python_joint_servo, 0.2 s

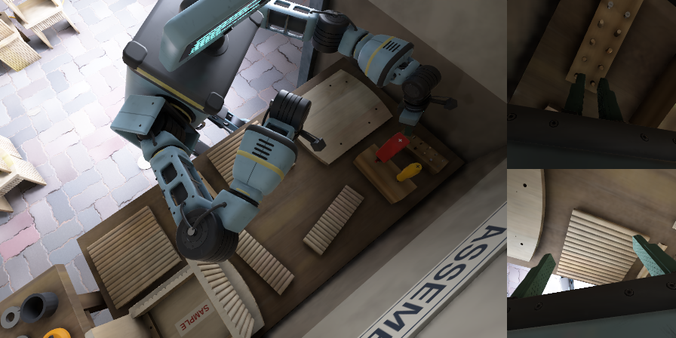R joints 142 42 -86 123 -69 96 -98, 403 -156 200, 0 0 -100, 0 -100 0, 110. L joints 119 4 -74 34 69 -75 15, 768 106 80, 34 -8 -94, -25 -97 -1, 19. Torso joints 304. Base. Camera 461 -452 880, -17 29 -94, 93 35 -6
right.servo_j([2.484, 0.737, -1.502, 2.140, -1.211, 1.679, -1.711])
right.gripper.move(0.110)
left.servo_j([2.075, 0.070, -1.293, 0.600, 1.201, -1.308, 0.258])
left.gripper.move(0.019)
torso.move(0.304)
base.move(0.000, 0.000, 0.000)

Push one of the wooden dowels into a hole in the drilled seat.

left.servo_j([2.066, 0.074, -1.288, 0.605, 1.200, -1.300, 0.275])
